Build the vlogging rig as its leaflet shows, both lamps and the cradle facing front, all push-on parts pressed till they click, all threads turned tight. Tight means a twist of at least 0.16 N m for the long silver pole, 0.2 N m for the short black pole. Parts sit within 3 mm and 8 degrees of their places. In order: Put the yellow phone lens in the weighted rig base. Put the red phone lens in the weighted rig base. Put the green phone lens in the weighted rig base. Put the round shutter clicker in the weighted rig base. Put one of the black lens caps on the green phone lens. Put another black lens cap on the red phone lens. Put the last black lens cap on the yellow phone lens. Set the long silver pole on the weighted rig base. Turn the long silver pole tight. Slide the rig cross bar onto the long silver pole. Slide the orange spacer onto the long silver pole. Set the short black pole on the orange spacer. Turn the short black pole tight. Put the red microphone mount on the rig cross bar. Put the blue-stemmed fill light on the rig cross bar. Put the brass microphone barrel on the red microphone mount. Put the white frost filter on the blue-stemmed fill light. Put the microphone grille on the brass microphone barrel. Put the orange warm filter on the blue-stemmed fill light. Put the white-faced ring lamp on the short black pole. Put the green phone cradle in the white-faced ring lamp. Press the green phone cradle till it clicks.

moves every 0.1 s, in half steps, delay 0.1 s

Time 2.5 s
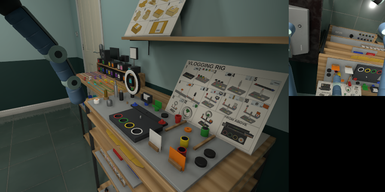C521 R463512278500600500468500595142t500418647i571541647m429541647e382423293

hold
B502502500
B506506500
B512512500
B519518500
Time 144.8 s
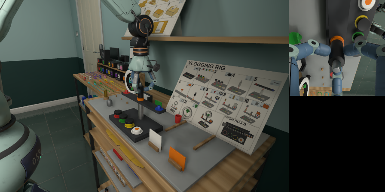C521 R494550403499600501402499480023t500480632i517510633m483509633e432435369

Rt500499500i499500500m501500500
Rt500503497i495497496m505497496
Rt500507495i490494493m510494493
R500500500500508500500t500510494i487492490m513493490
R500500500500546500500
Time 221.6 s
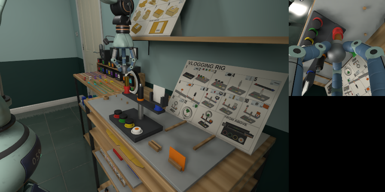C521 R475530426499600500578501562025t500480646i517510646m481511646e420430371

hold
R503502500
hold
hold
hold
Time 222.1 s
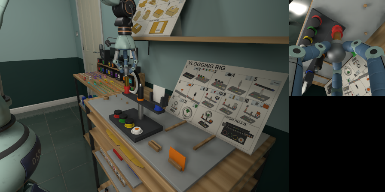C521 R477531426499600500578501562025t500480646i517510646m481511646e420430372

R498504501
R500510503
R500512503
R500512500
R500512500
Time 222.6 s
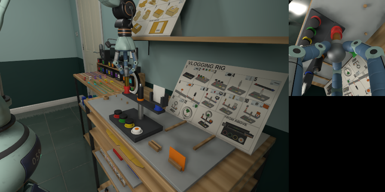C521 R476533427499600500578500562025t500480646i517510646m481511646e421431373

R500512500
R500510500
R500510500
R500512500
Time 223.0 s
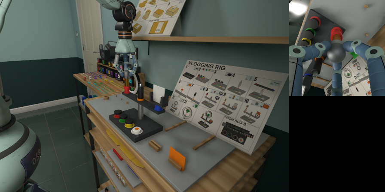C521 R476536427499600500578500562025t500480646i517510646m481511646e422431373

R500510500
R500500500t500527485i468479474m532481476
Rt500529483i465478471m534479473
hold
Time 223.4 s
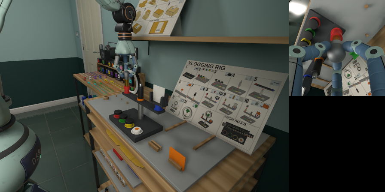C521 R476536427499600500578500562025t500480646i517510646m481511645e422431374

hold
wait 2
R500508500t500527484i467479473m533480475
R500514500t500530482i464477469m536479471
R500520500t500533478i461476464m539477466
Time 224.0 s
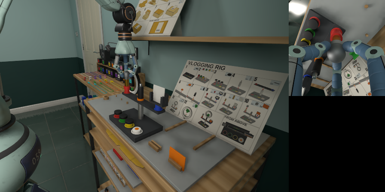C521 R476536427500600500578500562025t500480645i516510646m481511645e422431374

R500524500t500537474i458474457m542475459
R500524500t500540469i454473449m545473453
Rt500541467i454473446m546473450
R502522499
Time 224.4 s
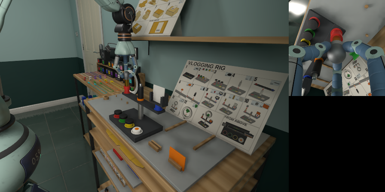C521 R476537427500600500578500562024t500481645i516511645m482512644e422432374

hold
Rt500533478i460476463m539476466
R501514502t500512495i483490492m516490493
R501508502t500499500i500500501m500500501
Rt500497500i502501500m498501500
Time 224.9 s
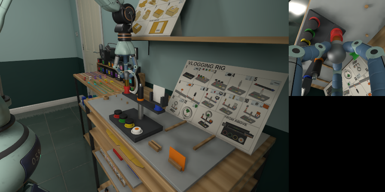C521 R476537427500600500578500562026t500479645i517511646m481512645e422432374

R500508500t500496500i503502500m497502500
Rt500493501i508504500m494503500
Rt500492501i509504500m493503501
Rt500495501i506503500m496501501
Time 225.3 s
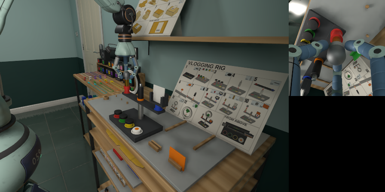C521 R476538427499600500578501562040t500472646i523514646m476515646e422432374

Rt500498501
R500498500i500500501
R500482500
R500462497t500498500i502501500m498501500
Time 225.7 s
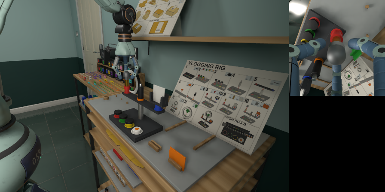C521 R476536427499600500578501562044t500470646i526516647m474515646e422431374

R507440482
R515430463t500494500i505502500m495503500
R525446438500502500500i505502500
R531474416t500494500i505503500m495503500
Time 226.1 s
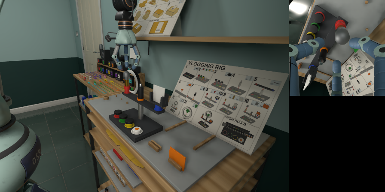C521 R479524419500600500579500562053t500465647i530517646m470517646e418428367

R532500404t500495500i505503500m495503500
R534518403t500495500i505503500m495503500
R531530406t500495500i504502500m496503500
R530538408497502500500t500495500i505503500m495503500
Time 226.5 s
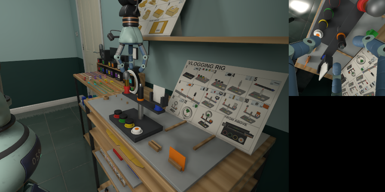C521 R487526398499600501579500561065t500459647i535520646m465520646e417426361

R531544410t500496500
R531546413t500495500i505503500m495503500
R530548414
R532552414t500496500i504502500m497502500
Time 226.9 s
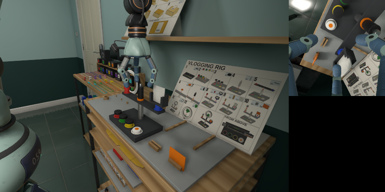C521 R493536378499600500579501561076t500454646i540523646m460523646e423428357

R533554419499502498500i502501500m498501500
R533556419
R536558419
R538558422
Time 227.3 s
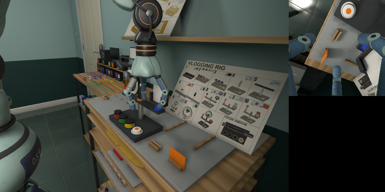C521 R501549360499600500580500560080t500452646i541524646m459524646e432433354

R538558425
R541558428
R544556436
R546552445
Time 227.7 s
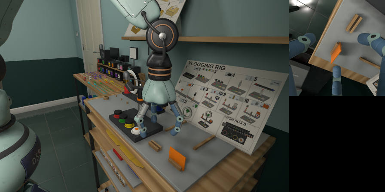C521 R510561344499600500580501560080t500452646i541524646m458524646e445441348

R538542461
R529528475
R522518486
R517512492
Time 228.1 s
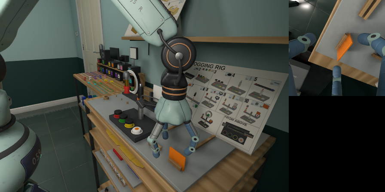C521 R517568338499600500580501560080t500452646i541524646m458524646e452448345

R509506495
hold
hold
hold
R501514502
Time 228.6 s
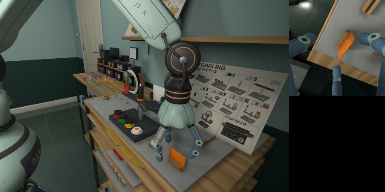C521 R518569337500600500580500560080t500452646i541524646m458524646e453449345

R501528502
R500528500
R500522500
R500512500
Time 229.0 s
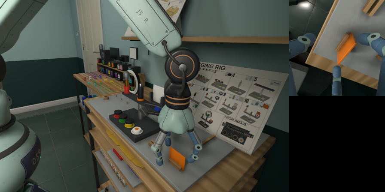C521 R518574337499600500580500560080t500452646i541524646m458524646e456451344

hold
hold
Rt500505500i496497500m504497500
hold
Rt500505500i496498500m504497500
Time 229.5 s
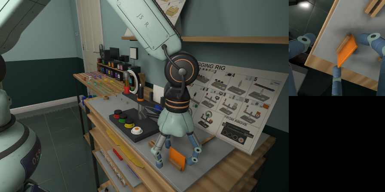C521 R518575337500600500580500560077t500454647i540523646m460523646e456452344

Rt500505500i496498500m504498500
Rt500502500
Rt500505499i492496499m507496499
Rt500504499m507496499
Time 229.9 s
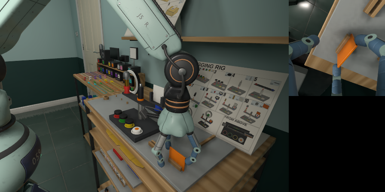C521 R518575337500600500580500560068t500459647i537521647m463521646e456452344

Rt500506499i492496498m508496498
Rm508497499
Rt500498501i499501500m502502500
Rt500496501i499502501
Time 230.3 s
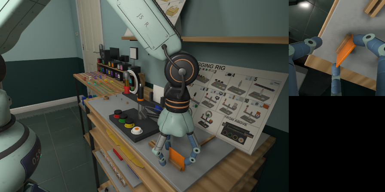C521 R518575337500600500580500560062t500464646i536518646m464518646e456452344

Ri498503501m503502501
Rm503501500
Ri496501500m504500500
hold
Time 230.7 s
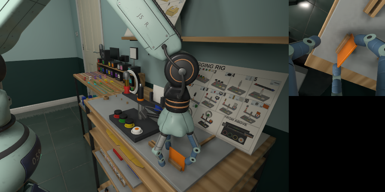C521 R518575337500600500580500560067t500460646i537521647m464521647e456452344

R500488500
R500470500i495499499m505499499
R498442504
R496418508
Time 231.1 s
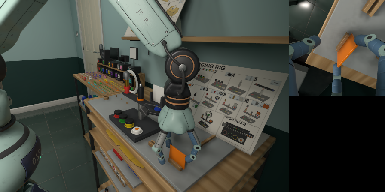C521 R518570338500600500580500560067t500460646i536521647m464521647e453448345

R493402521i494498499
R489402531m506499499
R484404545
R482410555m506498499
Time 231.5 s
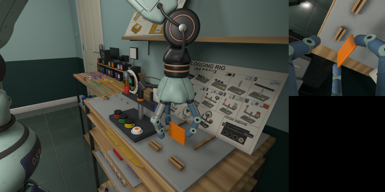C521 R516550343500600500580500560066t500460646i536521647m464521647e442438348

R479414564i493498499
R477422568500502503500m507498499
R473428574
R473436579i492498498
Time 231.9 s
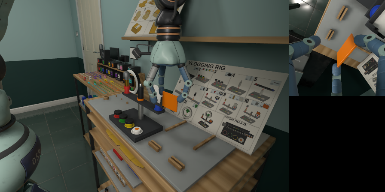C521 R511531357499600499581501559066t500460646i536520647m464520647e431432353

R472454582
R473476579501502502500m508498499
R481504557
R492530526i492499499
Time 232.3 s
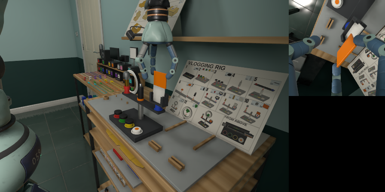C521 R505523374499600499581501559065t500460646i536520646m464520647e426430357

R499538506m509499499
R502530499
R502516499
Ri491499499m509499499
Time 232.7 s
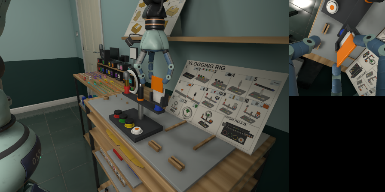C521 R505529376499600499581501559065t500460646i536520646m464520647e429431358

R500502500m510499499
Rm510499498
hold
Ri490499498
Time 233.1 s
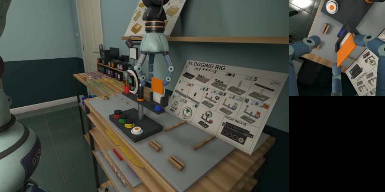C521 R505530376499600500581501559065t500460646i536520647m465520647e429431358

R500502500498500501500m510499498
R500504500497500502500i489499498
R501506502495500504500
R501508502
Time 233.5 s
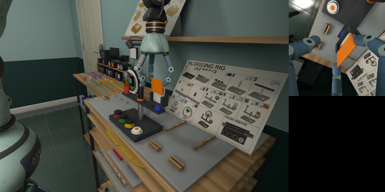C521 R505531376497600497581504558065t500460646i536520647m465520647e430432358

R501510502i489499498
R500510500m511499498
R500510500i488499498
R500510500
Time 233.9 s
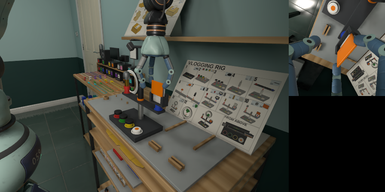C521 R505533376497600497581504558065t500460646i536520647m465520647e431432359

R500512500
R500510500
R500510500i488498498
R500510500i487498498m512499498
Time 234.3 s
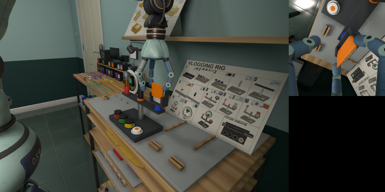C521 R505535376497600497581504558065t500460646i536520647m464520647e432433359

R500510500
R500510500
R500510500
R500510500
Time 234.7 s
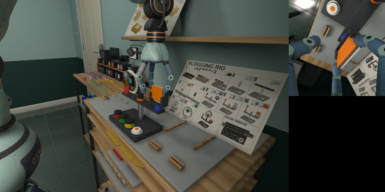C521 R505538376497600497581505558065t500460646i536520647m464520647e433434359

R500510500
R500510500i486498497m513499497
R500510500
R500510500
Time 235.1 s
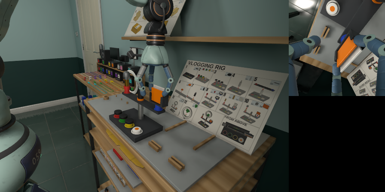C521 R505540376497600497581505558065t500460646i535520647m465520647e434434359

R500508500
R500500500
hold
hold
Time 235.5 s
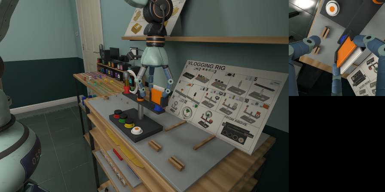C521 R505540376497600497581504558065t500460646i535520646m464520646e434434359

Rm514498497
Ri486498498m514498498
hold
Rt500498500i487499498m513499498
R499500498
Rt500497500i489500498m512500498
R499500498t500497500i490501498m511501498
R498498497t500498500m510501498
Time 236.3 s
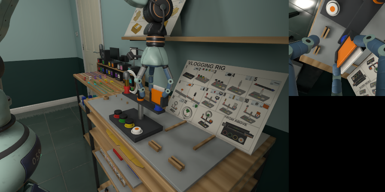C521 R505540376497600497581504558068t500457646i536521647m464521647e434434359

R496498498t500496500i494502498m506502498
R496500498t500498500i493501498m507501498
Rt500494500i498503499m502503499
R499500498i500503499m500503500
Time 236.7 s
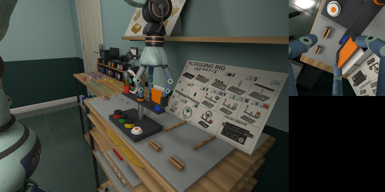C521 R504540376497600497581504558072t500454646i536524646m464524646e433434359

Ri501503500m499503500
Ri502502500m498502500
Ri502501500m498501500
Ri504500500m496500500
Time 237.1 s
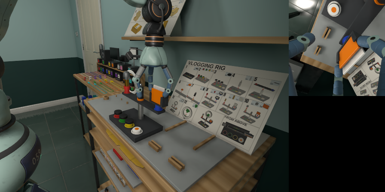C521 R504540375497600497581504558079t500450646i538526646m462527646e433434359

Ri505499501m495499501
hold
hold
Rm499499500
hold
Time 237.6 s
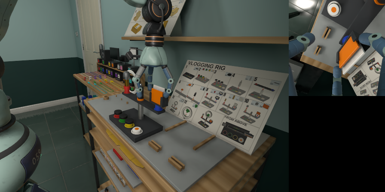C521 R504540375497600497581504558084t500450646i543525647m457525647e433434359

hold
R500480500
R500458503t500506500i495497500m505497500
R494438525503500500500t500512500i490494500m510494500
R488432553507500499500t500512500i490494500m510494500
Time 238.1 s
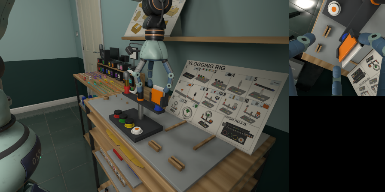C521 R504532378497600498581504559075t500455647i539523647m461523647e430432359

R479452587509500498500t500512500i490494500m511494500
R474474614512500499500t500501500i498498500m502499500
R471492626513498497500t500505499i493496498m507496498
R471502629513498497500t500504500i495497500m504497500
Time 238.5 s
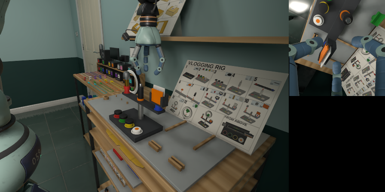C521 R499525400499600505581498559057t500464646i532518647m469518646e426430363

R471508629513500497500m504498500
R471510626514500499500t500500501i499499500m501500500
R471514626513498500500t500504499i494496498m506497498
R473518625512500499500t500502499i497498499m502499499
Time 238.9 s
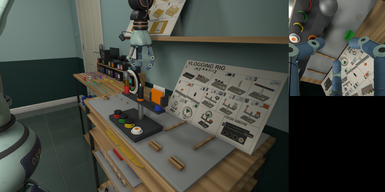C521 R492526428500599514580492559047t500468647i527515646m473516646e427433372

R472520628512500499500t500506499i494496499m506496499
R471520626512500499500t500499500i502502501m498501501
R471522626513500497500t500498501i503502501
R473524622513500497500
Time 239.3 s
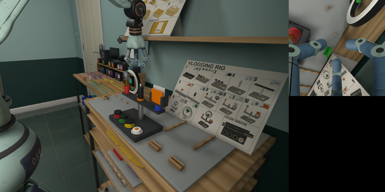C521 R486531456501598521580487558042t500470646i525514646m475514646e429439384

R476524612509498498500m498501501
R479520597507498499500
R483516576507500499500
R489512551
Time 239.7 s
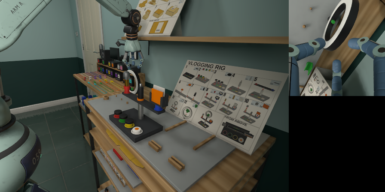C521 R481535478502597526580483558046t500469647i526515646m473516647e430447395

R493508533
R494506522
R499504511
R500502503
